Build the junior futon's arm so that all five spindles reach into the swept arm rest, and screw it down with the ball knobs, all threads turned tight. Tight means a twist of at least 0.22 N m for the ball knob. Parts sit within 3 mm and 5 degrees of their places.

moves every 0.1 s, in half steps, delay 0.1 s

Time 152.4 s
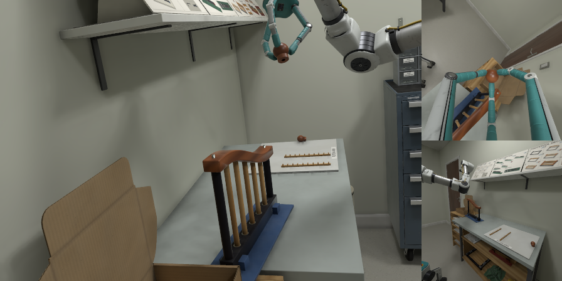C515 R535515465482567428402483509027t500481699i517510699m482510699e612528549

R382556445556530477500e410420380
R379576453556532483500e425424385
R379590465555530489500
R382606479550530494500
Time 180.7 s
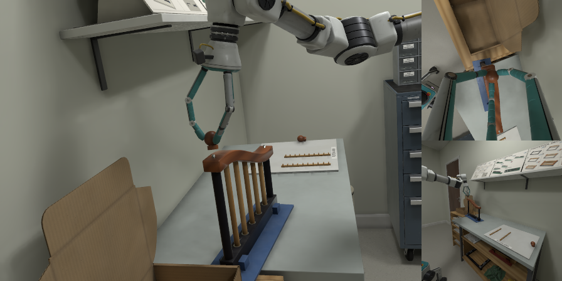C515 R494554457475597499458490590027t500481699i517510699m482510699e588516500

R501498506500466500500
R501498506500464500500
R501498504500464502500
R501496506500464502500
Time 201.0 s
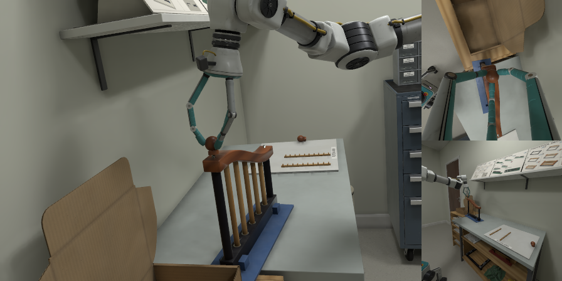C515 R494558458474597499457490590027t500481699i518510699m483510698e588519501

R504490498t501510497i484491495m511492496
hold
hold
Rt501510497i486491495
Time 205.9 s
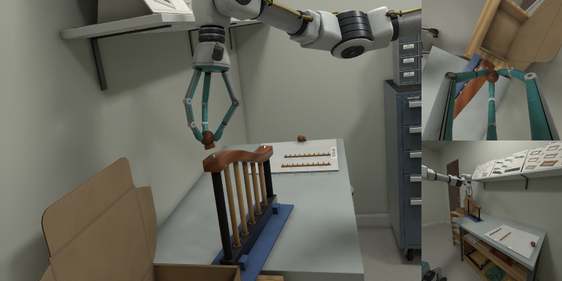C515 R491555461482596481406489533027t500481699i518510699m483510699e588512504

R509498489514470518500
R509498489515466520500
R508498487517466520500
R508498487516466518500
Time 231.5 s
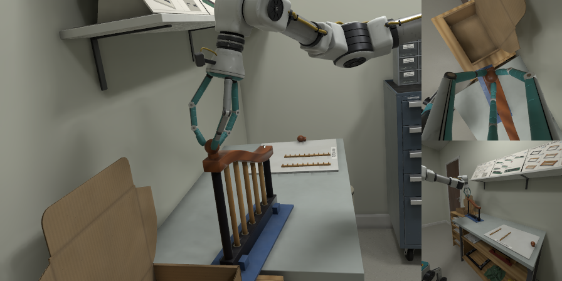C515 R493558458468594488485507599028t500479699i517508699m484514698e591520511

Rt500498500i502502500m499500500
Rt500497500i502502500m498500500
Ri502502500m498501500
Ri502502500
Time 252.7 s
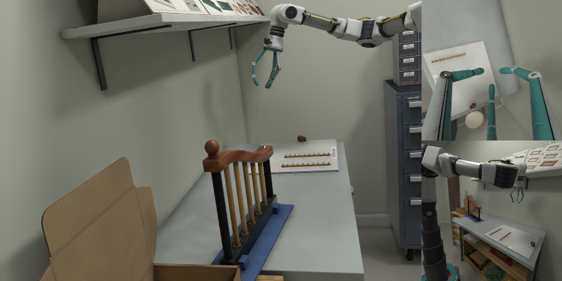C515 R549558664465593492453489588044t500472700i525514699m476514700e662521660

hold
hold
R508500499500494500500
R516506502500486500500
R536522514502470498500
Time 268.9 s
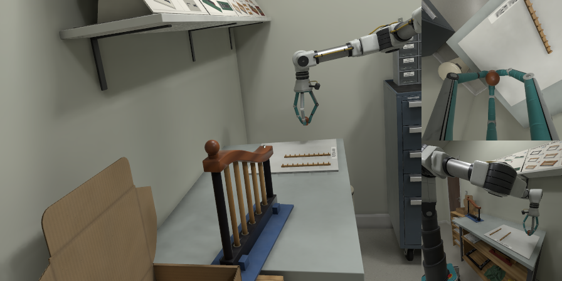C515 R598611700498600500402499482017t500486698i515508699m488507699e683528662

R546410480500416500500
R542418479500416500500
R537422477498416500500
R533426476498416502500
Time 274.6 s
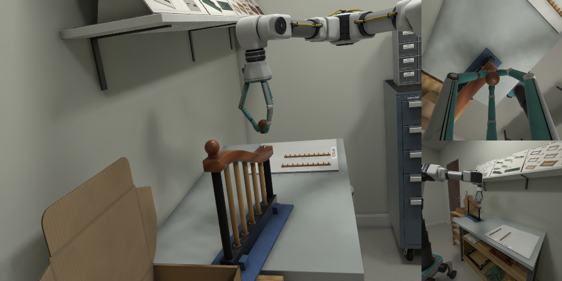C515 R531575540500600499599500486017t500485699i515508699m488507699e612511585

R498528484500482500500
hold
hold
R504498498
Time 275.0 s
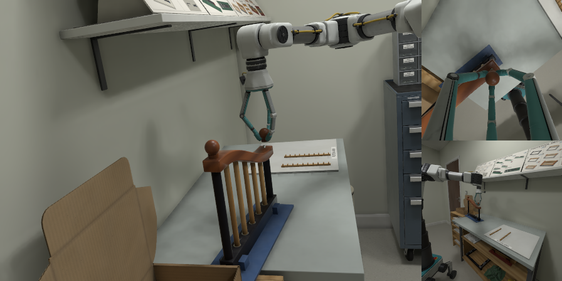C515 R530580537500600499600500497017t500485699i515508699m488507699e610513583

hold
hold
hold
hold
R503498496
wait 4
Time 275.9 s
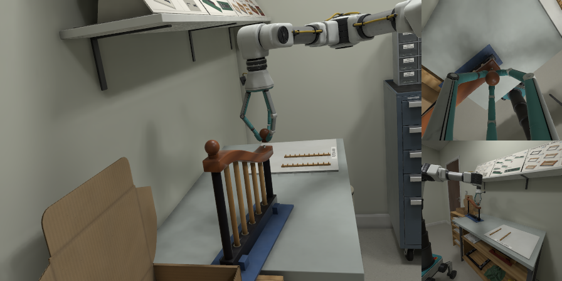C515 R531580537500600499600500497017t500485699i515508699m488507699e610513583

R503496496
R503496494
R503498492
R503498492
hold
Rt501508497i485493494m512494495
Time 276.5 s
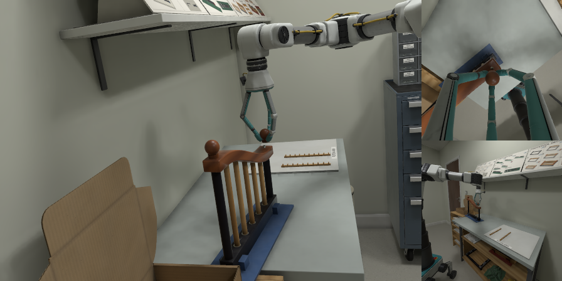C515 R531580536500600499600500497017t500485699i515508699m488507699e610513583

hold
hold
R504498499
R502500502
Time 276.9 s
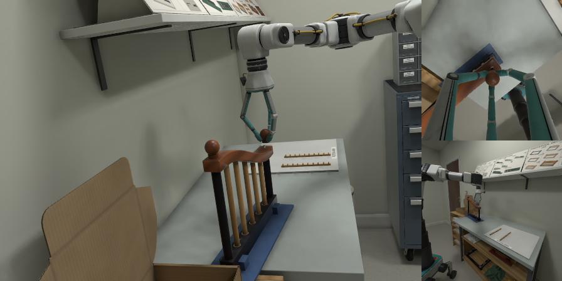C515 R531580536500600499600500497017t500486698i514509699m488507699e610513583

R501502504
R499504506
R497504508502500500500
R497504508
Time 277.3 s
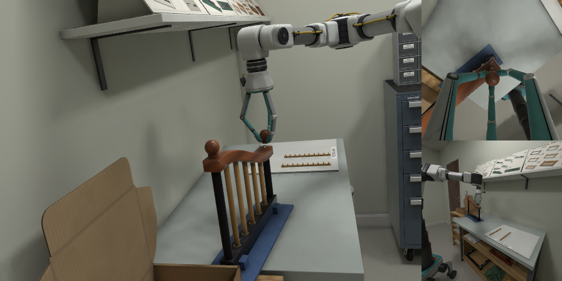C515 R530581537500600499600500497017t500486698i514509699m488507699e610513583

R497506508
R499506506
R500506502
R502504500
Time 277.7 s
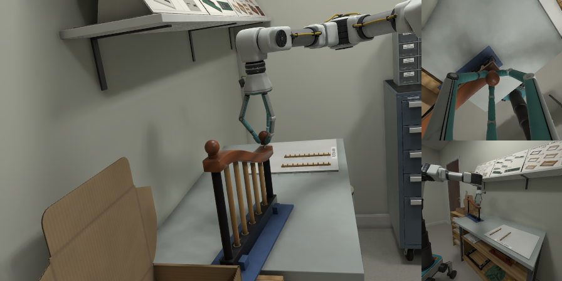C515 R530583538501600500600499497017t500486698i514509699m488507699e610513583

R502504500
R502504500
R502504500
hold
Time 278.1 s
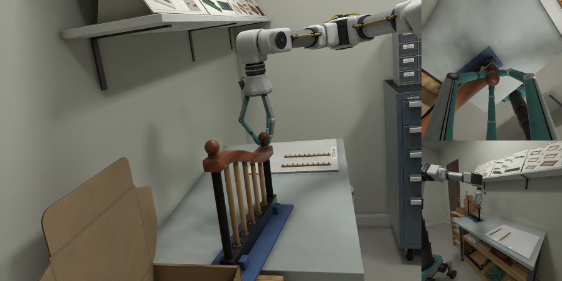C515 R529584539500600500600500497017t500486698i514509699m488507699e610514583

R504500498
Rt501508498i487492495m513495496
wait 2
R502498498500546500500
R502498498500592500500
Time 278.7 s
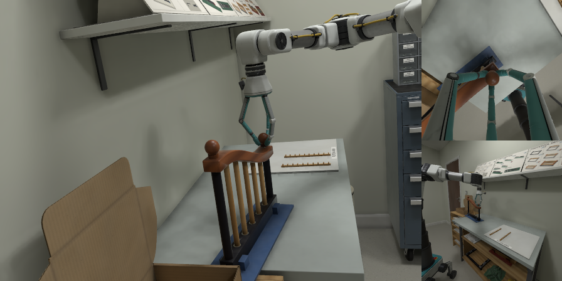C515 R530584539500600500600500497017t500485699i514508698m488506699e610514583

R502500498500632500500
R502500500500646500500
R502498500500650500500
R502498500500652500500
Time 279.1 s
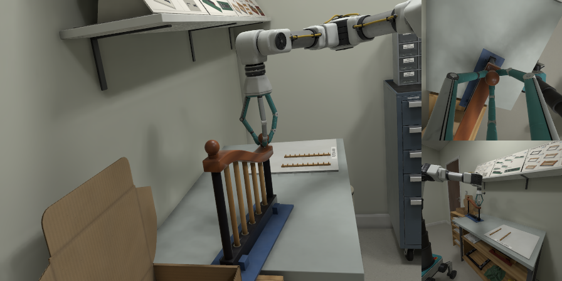C515 R529584538500600500583500444017t500485699i515507698m489507699e610514583

R502500502500654500500
R504500501500654500500e502494502
R504500501500654500500
R504498501500652498500
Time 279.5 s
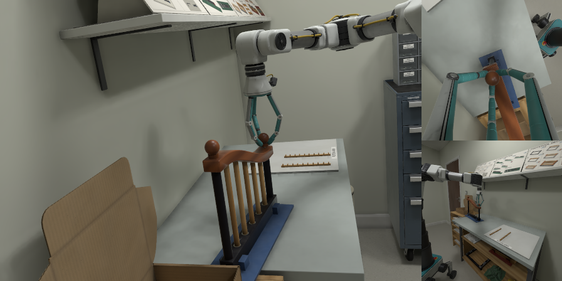C515 R529584539500600500514500401017t500485699i515507698m489507699e610514583

R506498499500652498500
R506500499500652498500t501508497i485494495m511493496
R506500499500654500500
R506498499500654500500
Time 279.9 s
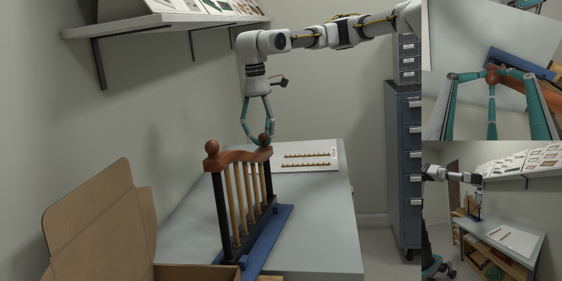C515 R529584539500600500437500422017t500486699i515508699m488507699e610514583

R506498497500654500500
R506498497500652500500
R506498497500652500500
R506498497500652500500
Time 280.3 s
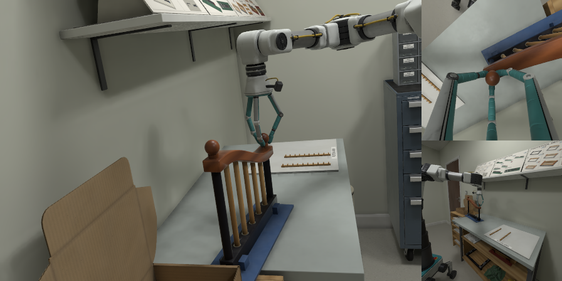C515 R530584539500600500400500494017t500486698i515508699m488507699e611514584

R505500495500654498500e502496502
R505500495500654498500
R503498496500654498500
R503500496500652500500
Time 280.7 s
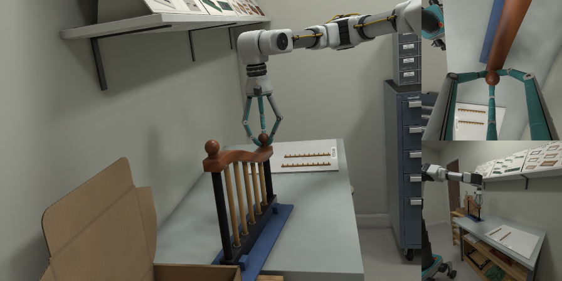C515 R530584539500600500428500570017t500486698i515508699m489507699e610514584

R503498496500652500500
R503498496500646500500
R503496496500608500500
R504492498
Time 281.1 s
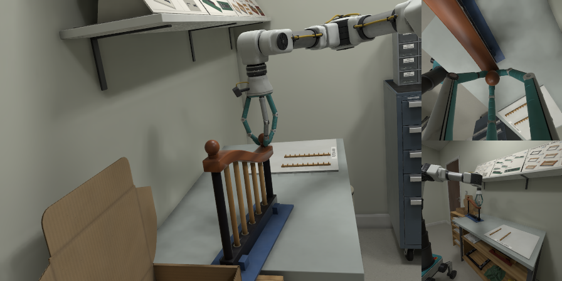C515 R530584539500600500502500600017t500485698i515508699m489507699e610514584

R504492498
hold
hold
hold
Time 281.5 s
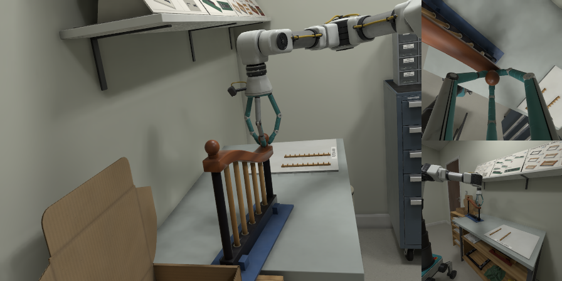C515 R530584539500600500528500596017t500485698i515508699m489507699e610514583

hold
R502496500t500504499i492497498m505496498
R500498500500494500500t500501500i500500501m501500500
R498498500500452500500t500499500i501500500m499501500
R498496500500404500500t500499500i501501500m499501500
R500494500498362500500t500498499i502501499m499501499
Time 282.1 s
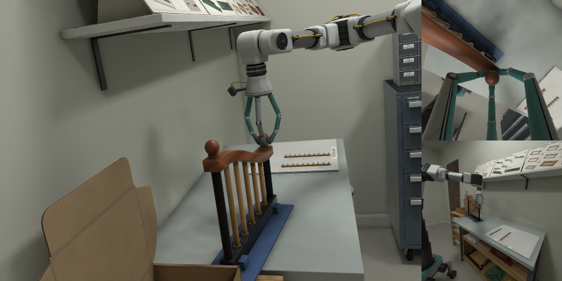C515 R530584539500600500524500597020t500484699i516508699m487507699e610514583

R502494500498344500500t500498500i503502500m499502500
R504492498500338500500t500491500i506504500m492505500
R502492498500336502500i504503500m490506500e502494502
R502492498500336502500i503502500m494503500e502492502
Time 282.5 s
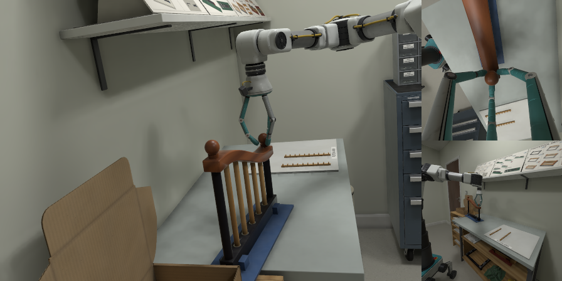C515 R530584539500600500449500586030t500479699i520510699m483510699e610514583

R502492498500336500500e502494502
R504492499500336500500t500500501i500501501e502494502
R504492498500334500500
R502492498500334500500
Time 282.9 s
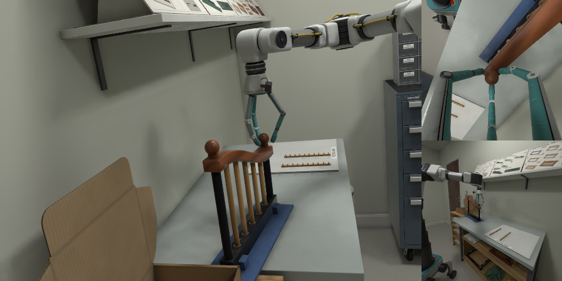C515 R530583539500600500401500514040t500473699i523513699m477513699e610514583

R502492498500334500500
R502492498500336500500
R504492498500336500500
R504492498500336502500
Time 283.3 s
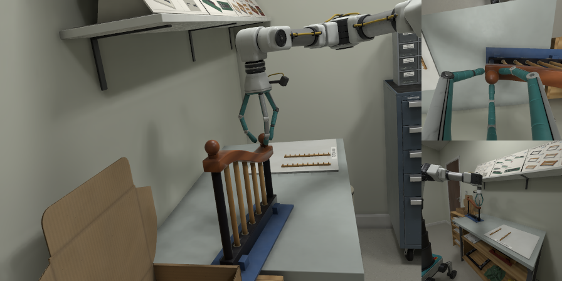C515 R530582539500600500427500432040t500473700i523513700m477513699e610513583

R504492498500334502500
R502492500500334502500
R502492498500336500500t500503500i497498500m502499501
R502494498500336500500t500506500i495497500m504498501
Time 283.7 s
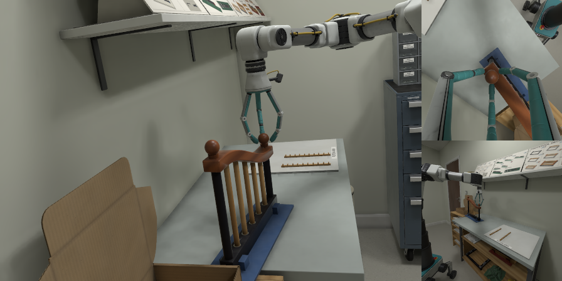C515 R530581539500600500508500400040t500473700i523513700m477513699e610513584

R502496498500336500500i495497500m504497500e502496502
R504498498500334502500t500506500i495497500m505497500
R504498498500352502500t500500499i499499499m505497499
R504496498500434502500t500504498i495497498m506498498
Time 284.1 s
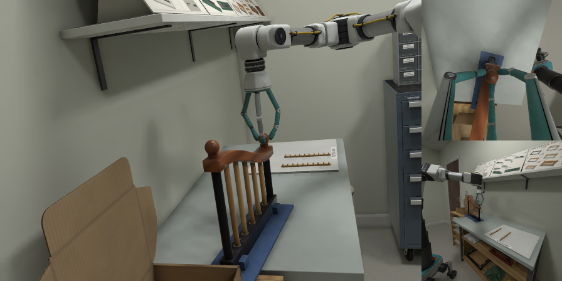C515 R530581539500600500582499443031t500478700i518511700m480511700e610513583

R504498498500530500500t500508497i490493496m510496496
R502496500500608500500t500513497i485490495m514494495
R502496500500646500500i485490495m514492495
R502496500500660500500t500512497
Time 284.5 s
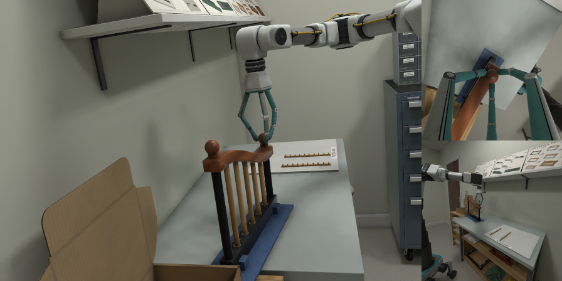C515 R530581539500600500588500453029t500479699i518511700m482511699e610513583

R504496498500662500500
R504498498500664498500e502496502
R504498498500664498500
R504496498500664498500
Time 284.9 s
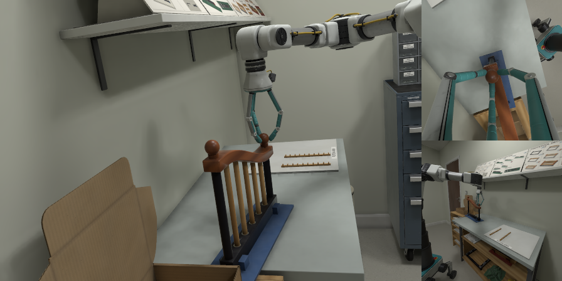C515 R529581539500600500521500402029t500480699i518511700m483511699e610513584

R504496498500664500500
R504498498500664500500
R504498498500664500500
R504496498500664500500
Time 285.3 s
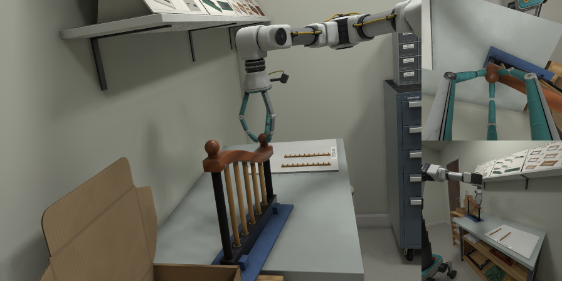C515 R530581539500600500437500422029t500480699i518511700m482511699e610513583

R502496498500664500500t500511497m513490495
R502496498500664500500
R502498498500664500500
R502498498500664500500i484491494e502496502
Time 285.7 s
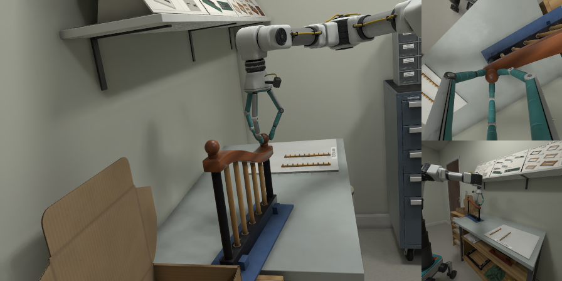C515 R530581539500600500400500499029t500480699i518511700m482511699e610514583

R502498498500664500500
R502496498500664500500
R504496499500664500500t500509498i488493496m510493497
R504496499500664500500t500503499i496498499m503498499
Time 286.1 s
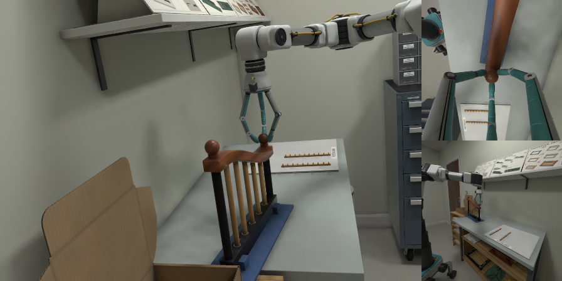C515 R530581539500600500436500577029t500480699i518511700m482511699e610514583

R504496499500656500500t500499500i501500500m499500500
R502498498500616500500t500499500i501501500m499501500
R502498498t500499500i501501500m498501500
Rt500498500i501501500m498501500
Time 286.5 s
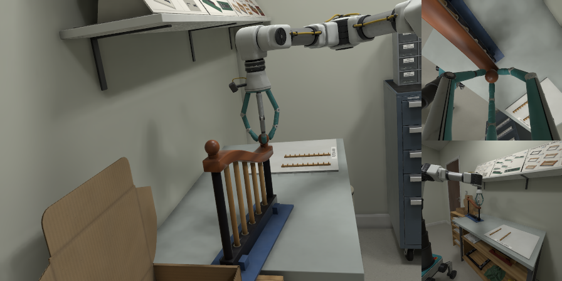C515 R530581539500600500514500599032t500477699i520511700m481511699e610514583

Rt500497500i502502500m497501500
Ri503502500
hold
R504496498500474500500
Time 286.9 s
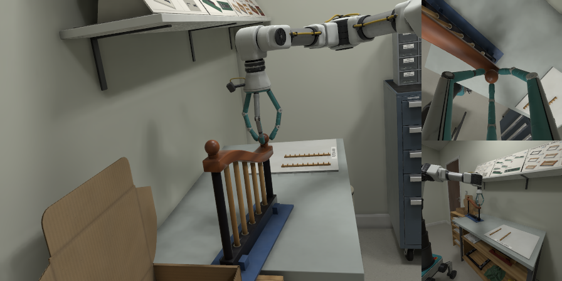C515 R530581539500600500526500597038t500475699i522513700m478513700e610514583

R504496498500428500500t500499500
R504496498500382502500i500499500
R504498498500352502500
R504498498500342502500e502494502
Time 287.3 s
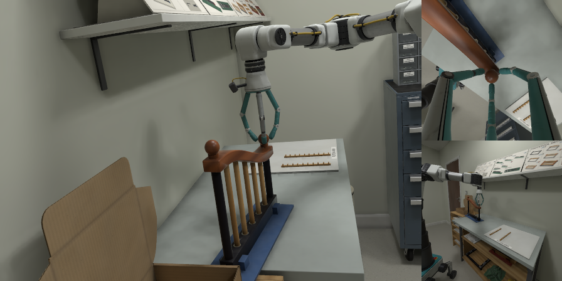C515 R530581539500600500498500600040t500474700i523514700m478513700e610514583

R504498498500338500500
R502496498500336500500
R502496500500336500500
R502496500500336500500
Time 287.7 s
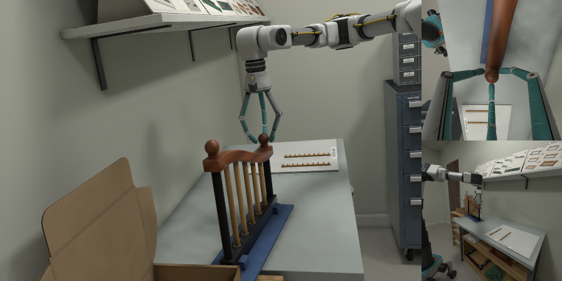C515 R530581539500600500422500563040t500473700i523513700m478513700e610513583

R502496500500336500500
R504498498500336502500
R504498498500336502500
R504498498500336500500
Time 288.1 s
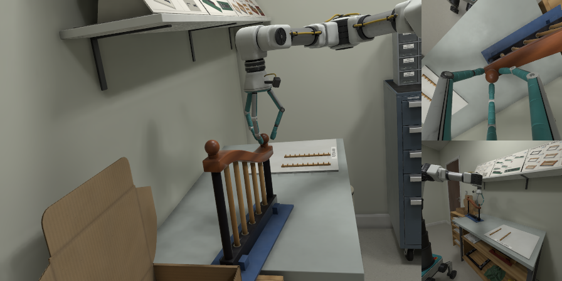C515 R530581539500600500402500479040t500473700i523513700m478513700e610514583

R504496498500336500500e498492500
R502498498500336500500
R502496498500338502500
R504498498500338502500
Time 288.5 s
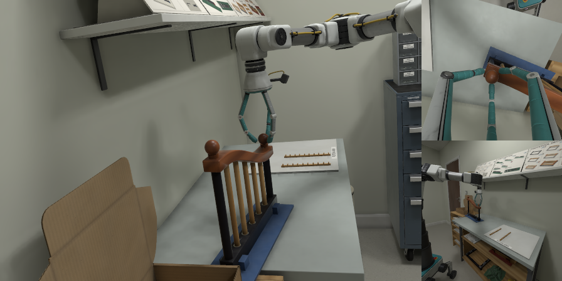C515 R530581539500600500455500411040t500473700i523513700m478513700e610513583

R504498498500338502500
R504498498500336500500
R502496498500336500500
R502496498500336500500t500505500i495497500m504497500
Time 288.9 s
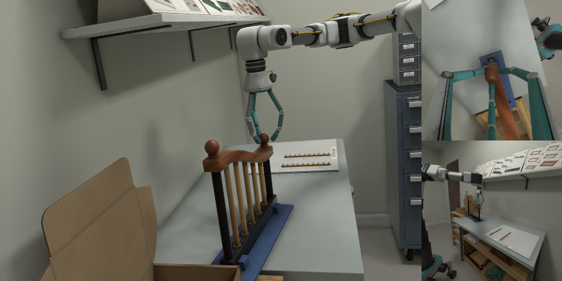C515 R530581539500600500540500408040t500473700i523513700m478513700e610513584

R502496498500336502500
R502496498500336502500t500505500i495497500m505498500
R504498498500336502500t500501500i494497500m501500500
R504498498500390502500t500504499i494496498m506498498
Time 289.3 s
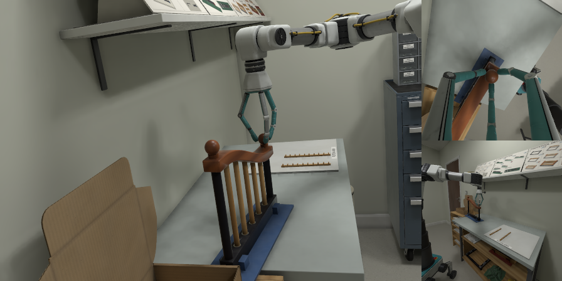C515 R530581539500600500596500473032t500478700i519511700m480511700e610513583

R504498498500484500500t500508497i490493495m511494496
R502498498500574500500t500510497i489491495m512493496
R502496498500632500500t500508497i491492496m509495497e502494502
R502496500502654500500t500508498m508494498
